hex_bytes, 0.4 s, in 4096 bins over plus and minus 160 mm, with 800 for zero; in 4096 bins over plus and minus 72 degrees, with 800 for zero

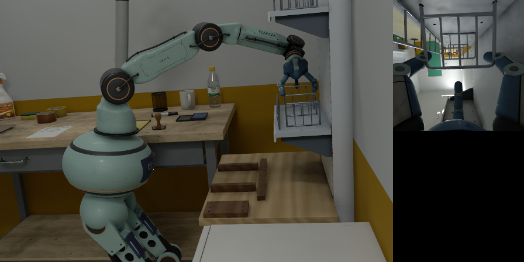R 331 255 1679, -12 43 -90, 79 -50 -34, 93, tips 0 -64 146, 52 30 146, -34 19 146. Base. Camera 1337, -2 23 97, 100 9 0

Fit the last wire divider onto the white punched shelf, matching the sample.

8437D582D80080080073A800800800800800800800800800800800800
